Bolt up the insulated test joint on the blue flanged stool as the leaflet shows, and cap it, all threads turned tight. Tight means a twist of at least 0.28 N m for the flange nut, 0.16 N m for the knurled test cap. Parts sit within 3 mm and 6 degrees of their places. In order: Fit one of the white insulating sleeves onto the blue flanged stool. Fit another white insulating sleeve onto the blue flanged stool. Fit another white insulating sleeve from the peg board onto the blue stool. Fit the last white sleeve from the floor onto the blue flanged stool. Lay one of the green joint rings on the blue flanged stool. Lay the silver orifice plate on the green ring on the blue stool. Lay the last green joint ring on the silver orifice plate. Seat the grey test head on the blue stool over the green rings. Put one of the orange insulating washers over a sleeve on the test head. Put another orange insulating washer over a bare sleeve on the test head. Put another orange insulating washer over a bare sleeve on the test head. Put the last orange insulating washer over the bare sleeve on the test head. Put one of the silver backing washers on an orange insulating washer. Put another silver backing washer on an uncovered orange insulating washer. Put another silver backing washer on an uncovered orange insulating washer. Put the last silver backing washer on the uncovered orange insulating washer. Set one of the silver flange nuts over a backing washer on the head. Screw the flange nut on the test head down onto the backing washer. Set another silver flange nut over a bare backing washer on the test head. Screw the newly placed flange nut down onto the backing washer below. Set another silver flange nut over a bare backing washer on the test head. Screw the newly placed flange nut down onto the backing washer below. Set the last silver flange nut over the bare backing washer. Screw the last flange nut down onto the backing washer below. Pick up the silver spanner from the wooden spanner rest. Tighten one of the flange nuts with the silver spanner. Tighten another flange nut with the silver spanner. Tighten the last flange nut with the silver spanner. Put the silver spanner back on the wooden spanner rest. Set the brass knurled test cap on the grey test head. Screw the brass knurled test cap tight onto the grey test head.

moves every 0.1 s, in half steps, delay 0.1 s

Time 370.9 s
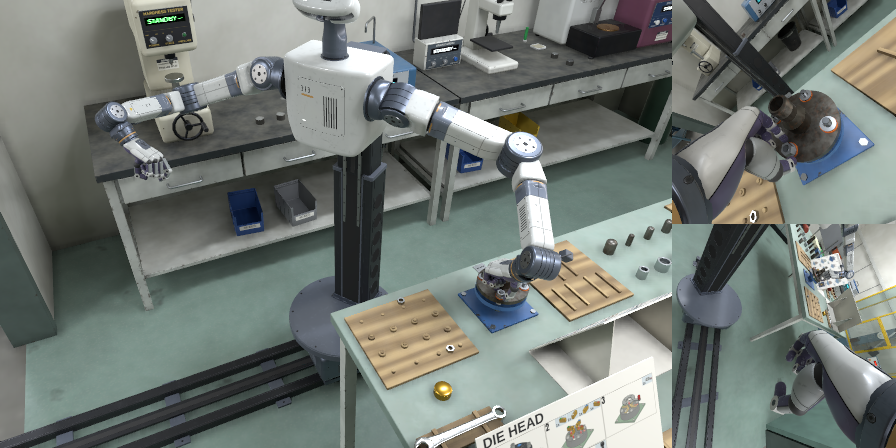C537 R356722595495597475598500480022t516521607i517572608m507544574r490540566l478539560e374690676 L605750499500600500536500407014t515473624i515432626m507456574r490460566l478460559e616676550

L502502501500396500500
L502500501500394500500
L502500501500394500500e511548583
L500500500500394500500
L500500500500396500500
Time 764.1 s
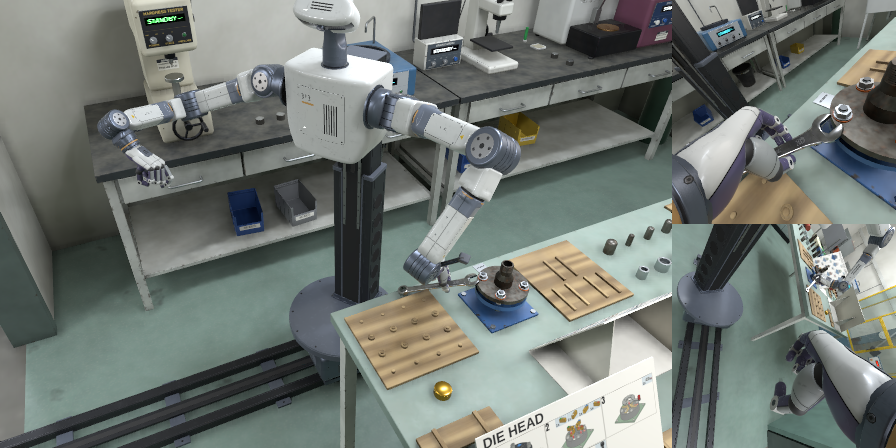C537 R357728595495597475598500481022t516521607i517572608m507544574r490540566l478539560e374697675 L573761518539592503492506400023t515472624i523434625m506434625r491460562l478460556e587653515

Lt500500501m500499500r499500502l500500502
Lt500501500i500499500m500498500r499500502
Lt500501500i500499501r500500502l500500501
hold
Lr500500501
Ll501501501
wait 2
L498496499
hold
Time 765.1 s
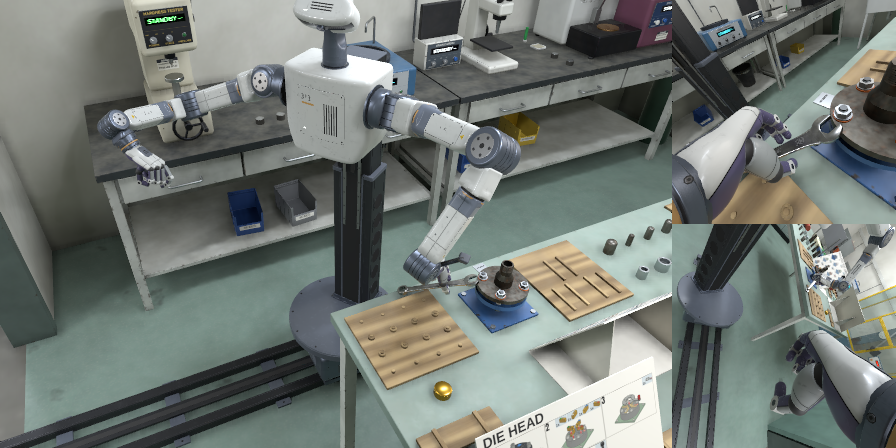C537 R357728595495597475598500481022t516521607i517572608m507544574r490540566l478539560e374697675 L573761518539592503492506400031t515476624i524430626m506430625r490460566l479461559e587653515

L498496499
hold
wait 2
L496490500
L491480500
L489474499
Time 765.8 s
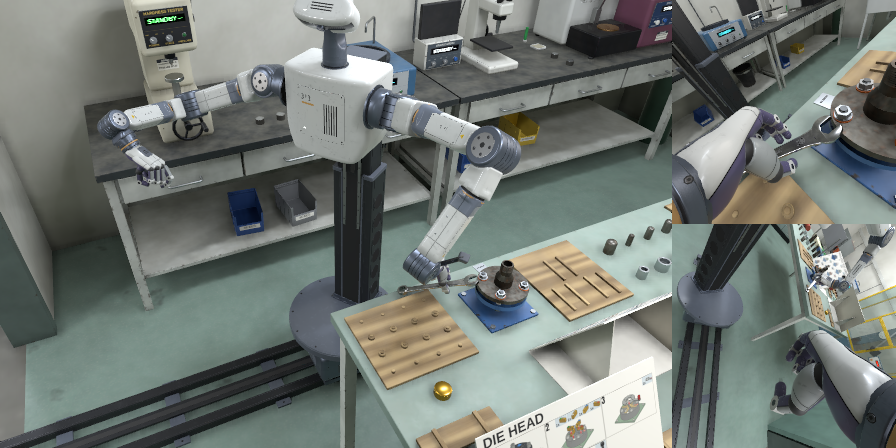C537 R357728595495597475598500481022t516521607i517572608m507544574r490540566l478539560e374697675 L572759518539592503492506400031t515476624i524430626m506430625r490460566l479461559e587652516

L489474499
L489474499
L489476499
L494484499
hold
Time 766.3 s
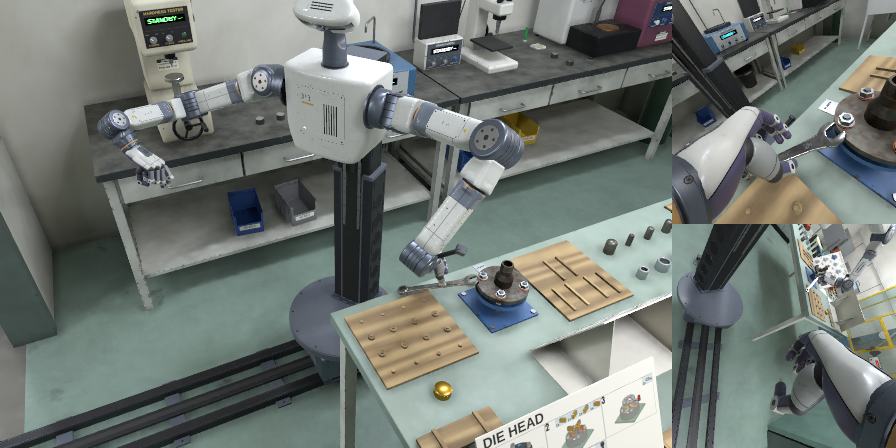C537 R357728595495597475598500481022t516521607i517572608m507544574r490540566l478539560e374697675 L570753518539592503492506400031t515476624i524430626m506430625r490460566l479461559e589649517

L500498500
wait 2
Lt500502500i500498500
Lt500509502i499489502m499508496
Lt500521502i496477502m499519479
Lt500529499i496471498m500525461
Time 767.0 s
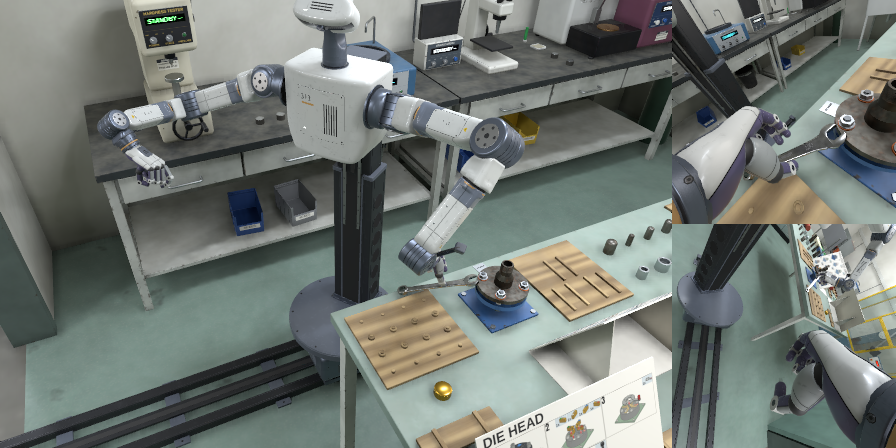C537 R356728595495597475598500481022t516521607i517572608m507544574r490540566l478539560e374697675 L569753518539592503492506400043t515487626i523417628m505440617r490460566l479461559e589649517

Lt500526497i494477496m501516459
Li494488496m501504476
Li496495498m501502491
Lm500501495
hold
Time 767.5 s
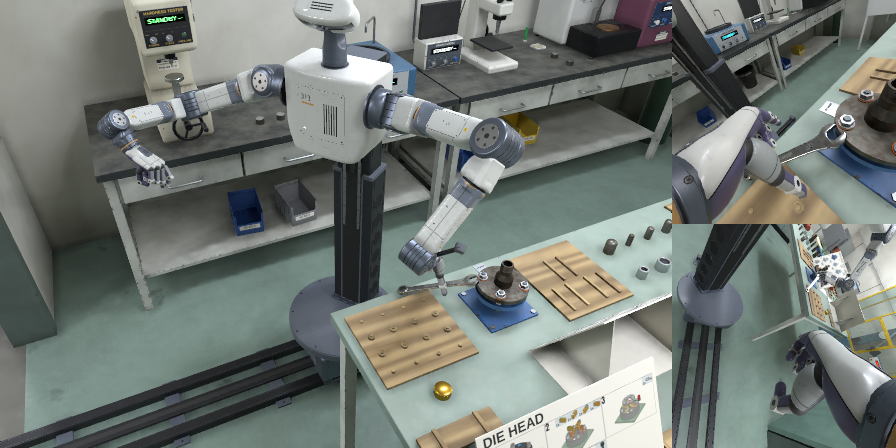C537 R356728595495597475598500481022t516521607i517572608m507544574r490540566l478539560e374697675 L570753518539592503492506400071t515512623i515394623m506457577r490460566l479461559e589649517

hold
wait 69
L499502502499502502500t500497501i500503501
L497504501499504502500t500494502i500506502
L496504503499504502500
L496504503499504502500t500494501i500506501
